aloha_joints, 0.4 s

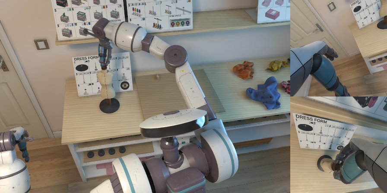R joints 145 4 -109 50 110 -93 83, 874 82 1203, -35 30 -89, 68 -58 -46, 19, tips 22 38 153, 34 78 154, 9 77 154. L joints 28 60 46 120 71 -103 7, 503 597 1106, 0 0 -100, -100 0 0, 119, tips 22 14 152, 30 -130 154, 6 -130 154. Torso joints 410. Base. Camera -305 301 2150, 63 -27 -73, -38 -92 1
[0.481, 1.049, 0.797, 2.091, 1.245, -1.804, 0.127, 1.00, 0.022, 0.014, 0.152, 0.030, -0.130, 0.154, 0.006, -0.130, 0.154, 2.524, 0.071, -1.900, 0.879, 1.924, -1.617, 1.451, 0.16, 0.022, 0.038, 0.153, 0.034, 0.078, 0.154, 0.009, 0.077, 0.154, 0.410, 0.000, 0.000, 0.000]

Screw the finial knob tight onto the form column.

[0.482, 1.050, 0.799, 2.092, 1.247, -1.806, 0.128, 1.00, 0.022, 0.014, 0.152, 0.030, -0.130, 0.154, 0.006, -0.130, 0.154, 2.567, 0.041, -1.976, 0.894, 2.044, -1.719, 2.292, 0.03, 0.023, 0.048, 0.150, 0.033, 0.071, 0.153, 0.009, 0.073, 0.152, 0.409, 0.000, 0.000, 0.000]
